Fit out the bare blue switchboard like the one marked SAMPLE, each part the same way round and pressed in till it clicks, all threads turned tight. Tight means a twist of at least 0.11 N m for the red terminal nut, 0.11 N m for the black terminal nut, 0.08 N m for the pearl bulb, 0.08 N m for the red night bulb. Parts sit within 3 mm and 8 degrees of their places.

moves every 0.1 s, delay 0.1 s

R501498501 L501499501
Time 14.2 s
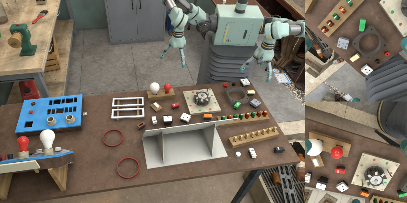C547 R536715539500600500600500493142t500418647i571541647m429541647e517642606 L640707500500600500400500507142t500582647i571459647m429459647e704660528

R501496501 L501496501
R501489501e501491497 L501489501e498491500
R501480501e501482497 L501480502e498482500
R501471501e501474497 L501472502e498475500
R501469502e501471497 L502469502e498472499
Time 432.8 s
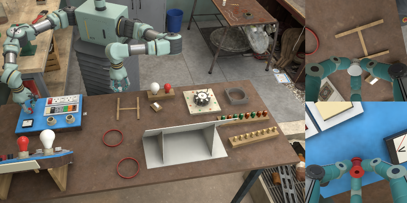C547 R330756475501600499430500428017t500485646i514509646m486509646e316684544 L458727487500600500474500597019t500516646i516490646m484490646e526668504

Rt501509496
Rt501509496
Rt501509496
Rt501509495i486491492
Rt501509496
R500499501t501509496i487492493
Rt501508496
Rt501509496
R500499501501507500500t501510495i483489490m513494493
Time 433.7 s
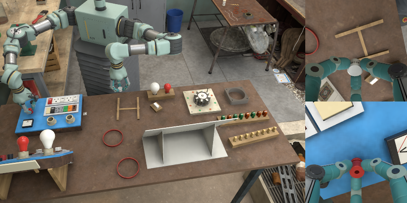C547 R329757475501600499430500428017t500485646i514509646m485509646e316684544 L458727487500600500474500597019t500516646i516490646m484490646e526668504

R500499501501528501500t501511495m514494493
R500499500501551501500t501511495
R500499500501567501500t501511494i484490490
R499499500501575501500t501511494
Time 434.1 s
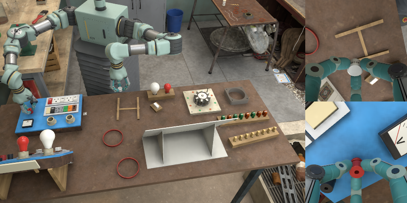C547 R330757475501600500408501462016t500485646i514508646m486509646e317685543 L458727487500600500474500597019t500516646i516490646m484490646e526668504

R499499500500578500500t501511495
R499499501500579500500t501511495i484491491
R499499501500580501500t501511495
R499499501500580501500t501511495
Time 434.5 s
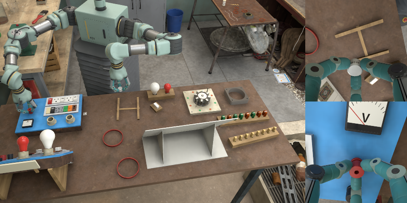C547 R330757474501600501409500542016t500485646i514508646m486508646e317686543 L458727487500600500474500597019t500516646i516490646m484490646e526668504

R499500501500580501500t501511495
R499500502500580500500t501511495
R499499502500580500500t501511495e500512499
R499499502500580500500t501511495
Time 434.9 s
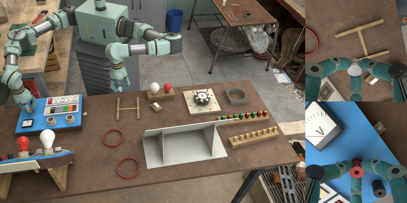C547 R329757474500600500472500596016t500485646i514508646m486509646e316688543 L458727487500600500474500597019t500516646i516490646m484490646e526668504

R500500502500580500500t501511495
R500499502500580500500t501511495
R500500502500580500500t501511495
R500500502501579500500t501511495
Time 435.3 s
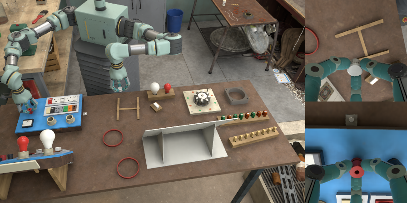C547 R329758474500600500554500584016t500485646i514508646m486508646e316691544 L458727487500600500474500597019t500516646i516490646m484490646e526668504

R500500502501579500500t501511494
R500500502501579500500t501511494
R501500502500580500500t501511494
R501499502500580501500t501511495m513494493
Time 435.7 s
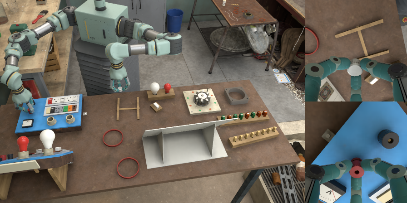C547 R329758474501600501599499516016t500485646i514508646m486508646e316694544 L458727487500600500474500597019t500516646i516490646m484490646e526668504

R501499502500580501500t501511495
R501499501500580500500t501511495
R501500501500580500500t501511495
R501500501500580500500t501511495e505515498
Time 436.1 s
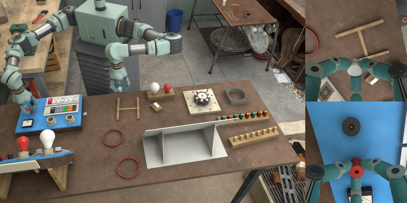C547 R329758474500600500577500436016t500484646i515508646m486508645e316696544 L458727487500600500474500597019t500516646i516490646m484490646e526668504

R501500501500579500500t501511494
R501500501500572500500t501512494i483492490
R501499501500551500500t501512494
R500499501500529500500t501511495
